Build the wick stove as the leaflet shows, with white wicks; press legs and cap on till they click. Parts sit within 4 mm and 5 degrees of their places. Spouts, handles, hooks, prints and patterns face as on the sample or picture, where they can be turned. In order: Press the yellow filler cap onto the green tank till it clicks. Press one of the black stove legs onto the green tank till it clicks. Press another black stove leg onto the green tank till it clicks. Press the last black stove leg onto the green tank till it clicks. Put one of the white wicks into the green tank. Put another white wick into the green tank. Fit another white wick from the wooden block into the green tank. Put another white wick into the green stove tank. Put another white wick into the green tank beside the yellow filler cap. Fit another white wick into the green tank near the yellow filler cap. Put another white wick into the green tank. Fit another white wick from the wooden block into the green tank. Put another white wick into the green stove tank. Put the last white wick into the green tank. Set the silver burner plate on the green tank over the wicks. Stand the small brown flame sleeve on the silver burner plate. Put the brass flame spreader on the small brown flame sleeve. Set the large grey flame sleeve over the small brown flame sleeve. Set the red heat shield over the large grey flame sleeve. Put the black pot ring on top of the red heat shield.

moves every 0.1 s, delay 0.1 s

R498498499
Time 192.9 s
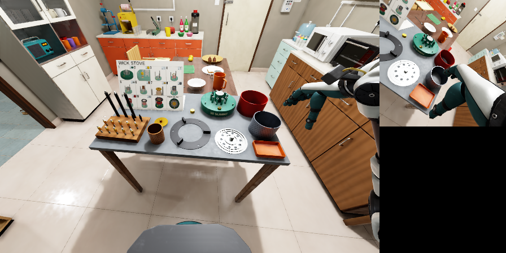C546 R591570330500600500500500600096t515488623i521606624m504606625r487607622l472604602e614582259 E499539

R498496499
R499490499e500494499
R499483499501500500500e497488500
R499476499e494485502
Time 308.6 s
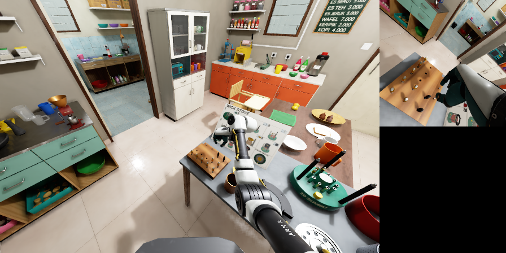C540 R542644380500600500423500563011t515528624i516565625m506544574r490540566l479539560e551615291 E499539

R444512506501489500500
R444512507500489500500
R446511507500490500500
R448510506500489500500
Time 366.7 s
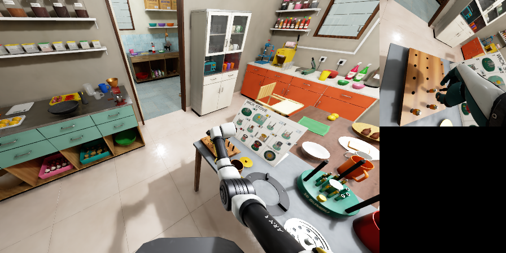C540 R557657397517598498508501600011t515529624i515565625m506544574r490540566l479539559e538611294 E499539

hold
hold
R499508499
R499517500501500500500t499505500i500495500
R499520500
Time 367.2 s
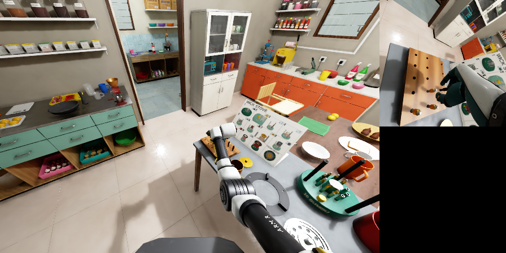C540 R557658397517598498508500600011t515529624i515565625m506544574r490540566l479539559e539611294 E499539

R499515499t500505500i501495500
R499508499t501505500i501494500
Rt500504500
Rt500502500
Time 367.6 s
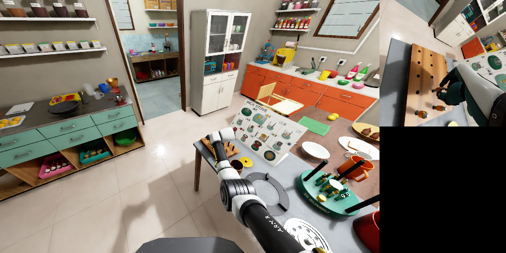C540 R557665397517599499508500600003t515534624i516560626m506544574r490540566l479539559e539612294 E499539

Rt500504498i500496498m500500499
Rt501508497i501492497m500500497r500500498l500501498
Rt502512496i502489496r500500497l501500497
Rm500500497
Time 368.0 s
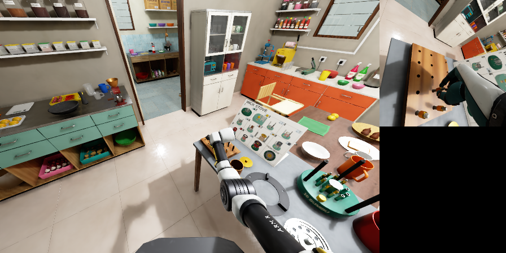C540 R557665397517599499508500600001t515535624i516558625m506544573r490541565l479539559e539611294 E499539

Rm500500497r500500497l501501497
Rm500500497r500500497l501500498
R499492499t501511497i501489496m500500497l500500498
R499481499500502500500m500500497r500500497l500500498
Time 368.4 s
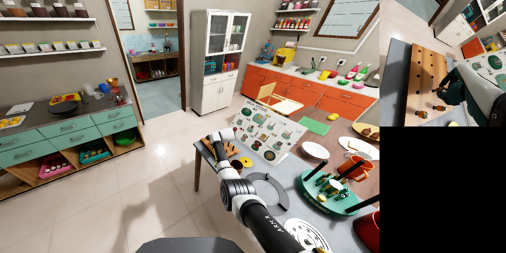C540 R557665397517599499508500600000t515536624i517557625m506544570r490541561l479540555e539611294 E499539

R500468498500503500500
R502458495500503499500m500500497r500501497l500501498
R506455490500503499500
R511457484500504500500
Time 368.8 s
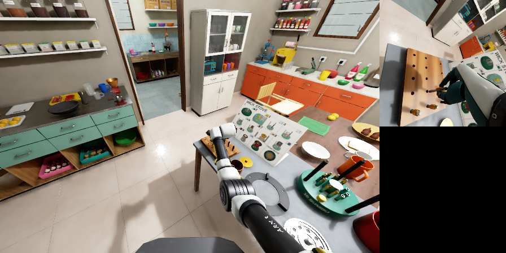C540 R558654396517598499512499599000t515536624i516557625m506544567r491541559l479540553e538612294 E499539

R517463478500505500500m500500497r499501498l500501499
R521471474500508500500
R523481471499511500500
R524487469499515500500
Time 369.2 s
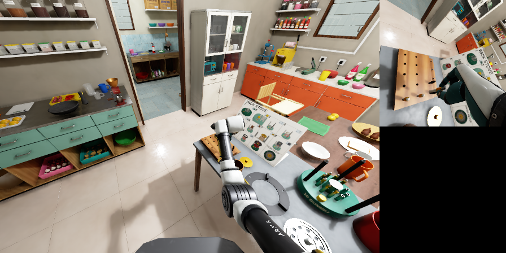C540 R564640388517598498519499598000t515536624i516557625m506544563r490542556l478541552e541616291 E499539

R527490465499517500500
R531491460500516499500
R534492457500514499500
R536492456499514500500
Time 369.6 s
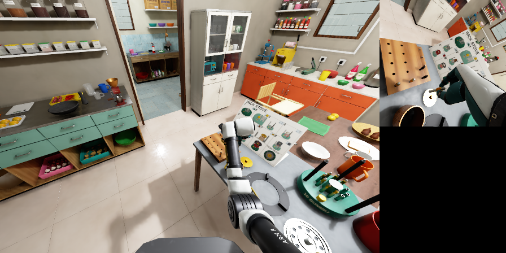C540 R575636374516598494540499592000t515536624i516557625m506544563r490542556l478541551e546622284 E499539

R537492456499514500500
R538491458499514500500
R539492460500513499500
R541491462500514499500
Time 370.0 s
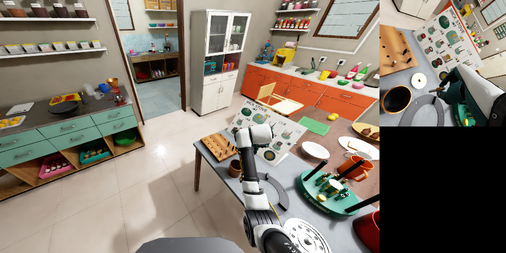C540 R590633357515598490557500582000t515536624i516557625m506544563r490542556l478541551e558627274 E499539

R543491463499514500500
R544491466499514500500
R546491468500514500500
R547491470500514500500
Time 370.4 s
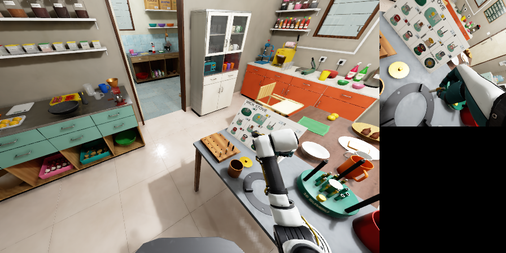C540 R608630341513598488572499569000t515536624i516557625m506544563r490542556l478541551e579625263 E499539

R549491473500514500500
R550492475499514500500
R551491478500514499500
R552491480500514499500
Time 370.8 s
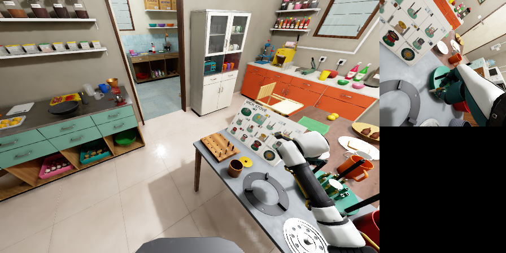C540 R628628330510598485584500554000t515536624i516557625m506544563r490542556l478541551e603612249 E499539

R552491483500514500500
R553490485500513500500
R554490486500513500500
R554491486500513499500
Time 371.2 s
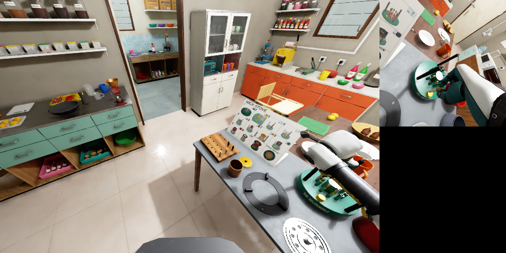C540 R650625322507598483593500536000t515536624i516557625m506544563r490542556l478541551e620587240 E499539

R550492487501515499500
R542494488501517499500
R535500490500515500500
R533507490499511500500
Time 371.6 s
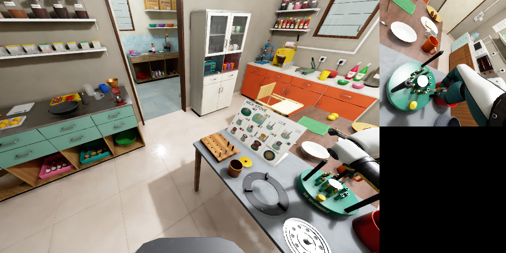C540 R670622317503599483599499515000t515536624i516557625m506544563r490542556l478541551e621584243 E499539

R530518491499508499500
R525530492499505499500
R515536495499503499500
R506532497500502499500
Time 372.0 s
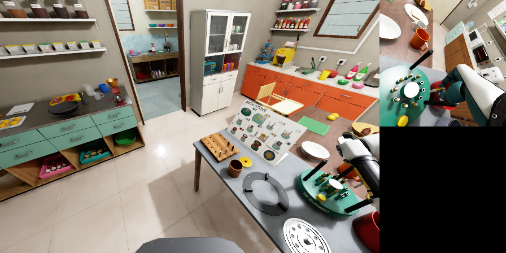C540 R683629313500598482600500502000t515536624i516557625m506544563r490542556l478541551e615593252 E499539

R500521499
R498509499
hold
hold
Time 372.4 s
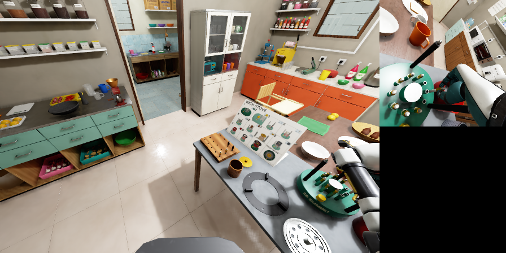C540 R686639312501598482600499500000t515536624i516557625m506544563r490542556l478541551e612597254 E499539

hold
E498501
E482504
E452511
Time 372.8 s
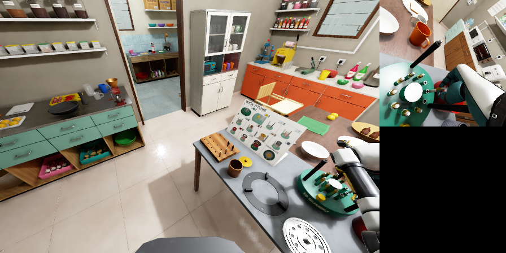C540 R685639313501598482600499501000t515536624i516557625m506544563r490542556l478541551e612597255 E499539

E418519
E392526
E381529
E390527
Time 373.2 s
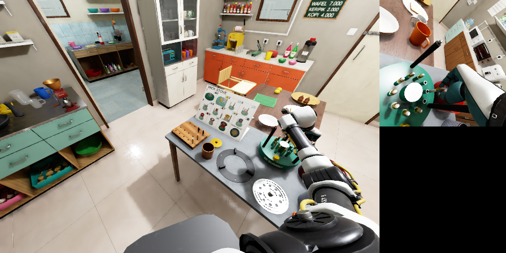C544 R645638372507598483594499535000t515536624i516557625m506544563r490542556l478541551e596595292 E479544

E417520
hold
hold
hold
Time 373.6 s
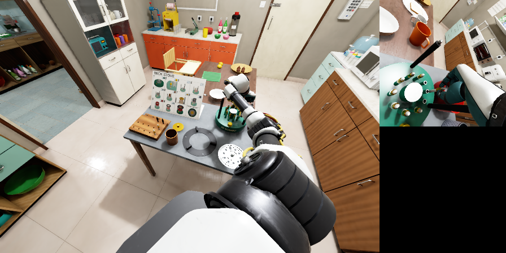C549 R589636413512598487577499564000t515536624i516557625m506544563r490542556l478541551e570594322 E459549

hold
hold
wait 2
R498502499501500498500
R497505499502500497500
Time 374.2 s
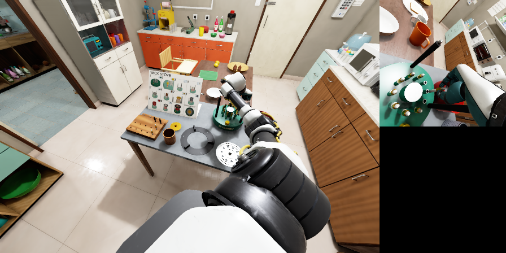C549 R586636415513598487576499565000t515536624i516557625m506544563r490542556l478541551e568594323 E459549

R497508499
R499507498
R500503498500501499500
hold
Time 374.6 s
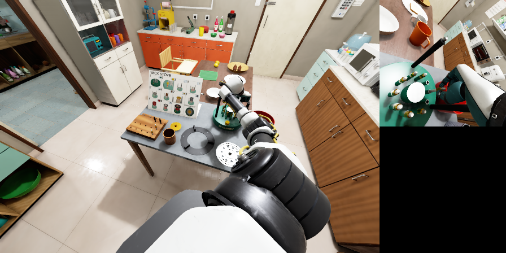C549 R586639415515598488576496565000t515536624i516557625m506544563r490542556l478541551e567596322 E459549

R499499498500500500500
hold
hold
R500506499
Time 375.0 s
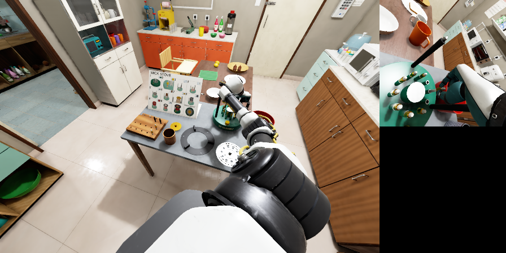C549 R586639415515598488576496565000t515536624i516557625m506544563r490542556l478541551e566596322 E459549

R500513499
R499520498
R499523498
R499522499
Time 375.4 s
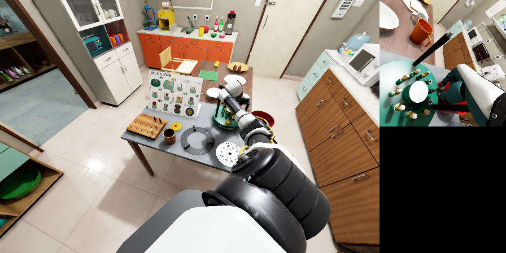C549 R586645415515598488576496565000t514536624i516557625m506544563r490542556l478541551e564598323 E459549

R499519499
R499511498
Rt501508497i501493497m500501500r500501500
R500502498t501503499i500498499m500501500
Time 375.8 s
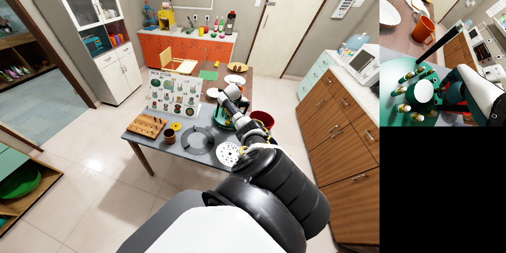C549 R586650416516598489576495565000t514536624i516557625m506544563r490542556l478541551e561600323 E459549

R500498498t501499500i500501500m500499500r500499500
R500497498t501496500i500503500m500499500r500499500
Rt500495500i499505500
Rt500494500i499506500m500501504r500499504l500499502
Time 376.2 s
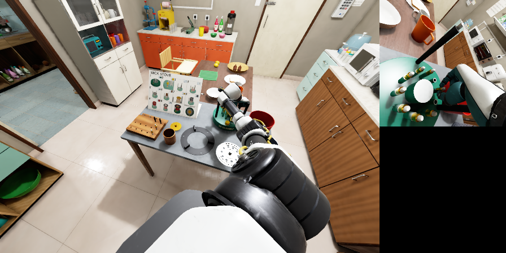C549 R586650415515598488576496565004t515533624i516559625m507544563r490541556l478541552e561600322 E459549

Rt500496500m500499504l500498506
Rt501499500i500502500m500499508r500499507
Rm500500505l500499503
R499496499m500500504r500500504l501500502
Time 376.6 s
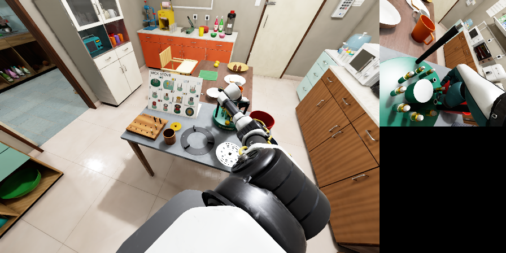C549 R586649415515598488576496565010t515529624i515565625m507543569r490540562l478539557e562600322 E459549

R500487499500499500500m500500502r500500502l501500502
R500475498500498500500m500500502r500500502
R500462498500497500500m500500502
R499454498500496501500t500499500i500501500m500500502l500500501
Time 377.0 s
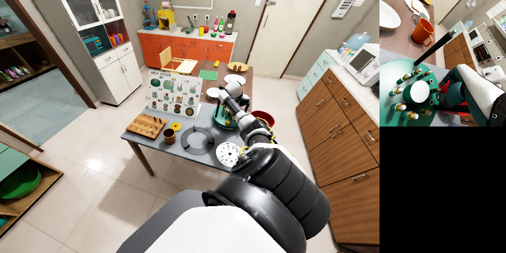C549 R586643415516598489575496566010t515530624i515565625m507543572r490540565l479539559e564598322 E459549

R496450497500496501500m499500502
R493451496500496501500
R485454495500496501500
R478457493500496501500
